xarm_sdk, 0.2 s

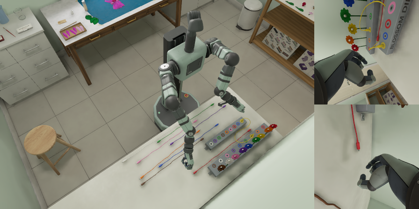R 615 -455 56, 0 -64 -76, 100 -1 1, 12, tips 15 22 90, 14 57 91, 5 37 63, -9 33 55. L 529 141 125, -1 65 -76, -100 0 1, 12, tips 14 -22 90, 14 -57 91, 5 -36 62, -8 -34 56. Base. Camera 851 -800 1570, -43 27 -86, 58 82 -3
right.set_servo_cartesian([614.7, -454.8, 55.8, 179.6, 40.2, 89.5])
right.set_gripper_position(127)
right.move_thumb(14.6, 22.1, 90.3)
right.move_index(14.3, 56.6, 91.2)
right.move_middle(5.3, 36.9, 62.6)
right.move_ring(-8.5, 33.5, 55.2)
left.set_servo_cartesian([528.8, 140.9, 125.3, 179.5, 40.8, -90.2])
left.set_gripper_position(125)
left.move_thumb(14.0, -22.2, 90.0)
left.move_index(14.3, -56.8, 91.5)
left.move_middle(5.1, -36.3, 62.5)
left.move_ring(-8.2, -34.0, 55.6)
base.move(0.0, 0.0, 0.0)

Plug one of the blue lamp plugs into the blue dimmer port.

right.set_servo_cartesian([615.2, -454.2, 55.8, 179.6, 40.2, 89.4])
right.set_gripper_position(129)
right.move_thumb(14.7, 22.0, 90.3)
right.move_index(14.2, 56.4, 91.2)
right.move_middle(5.3, 37.0, 62.7)
right.move_ring(-8.5, 33.5, 54.8)
left.set_servo_cartesian([529.3, 141.5, 124.7, 179.4, 40.8, -90.3])
left.set_gripper_position(127)
left.move_thumb(14.1, -22.3, 90.0)
left.move_index(14.1, -57.0, 91.4)
left.move_middle(5.3, -36.2, 62.0)
left.move_ring(-8.2, -34.0, 55.3)
base.move(-1.7, -2.9, 0.0)
